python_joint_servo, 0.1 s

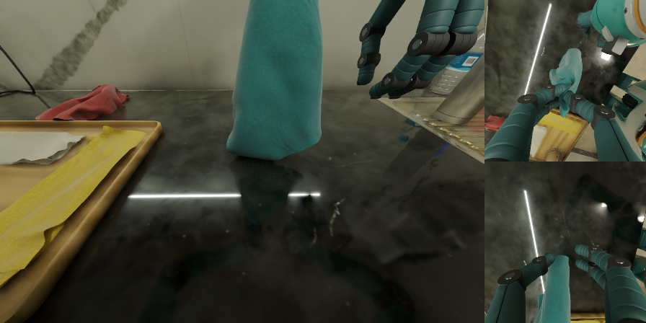R joints 94 64 -79 113 98 -83 -112, 413 -172 994, 1 -1 -100, -100 -1 -1, 30, tips 0 -24 145, 12 23 146, -12 23 146. L joints 109 27 -65 75 -78 103 -86, 445 -43 1128, 0 -1 -100, -94 -34 0, 0, tips 0 4 145, 12 -6 148, -12 -12 146. Torso joints 488. Base. Head 0 42. Camera 192 0 1052, 74 0 -67, 0 -100 0
right.servo_j([1.646, 1.112, -1.387, 1.967, 1.708, -1.453, -1.954])
right.gripper.move(0.030)
right.move_thumb(0.000, -0.024, 0.145)
right.move_index(0.012, 0.023, 0.146)
right.move_middle(-0.012, 0.023, 0.146)
left.servo_j([1.898, 0.468, -1.131, 1.307, -1.370, 1.790, -1.507])
left.gripper.move(0.000)
left.move_thumb(0.000, 0.004, 0.145)
left.move_index(0.012, -0.006, 0.148)
left.move_middle(-0.012, -0.012, 0.146)
torso.move(0.488)
base.move(0.000, 0.000, 0.000)
head.move(-0.001, 0.734)

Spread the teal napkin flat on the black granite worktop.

right.servo_j([1.649, 1.125, -1.384, 1.978, 1.709, -1.454, -1.954])
left.servo_j([1.934, 0.486, -1.180, 1.336, -1.322, 1.751, -1.576])
left.move_thumb(0.000, -0.016, 0.133)
left.move_index(0.012, 0.014, 0.137)
left.move_middle(-0.012, 0.004, 0.139)
torso.move(0.487)
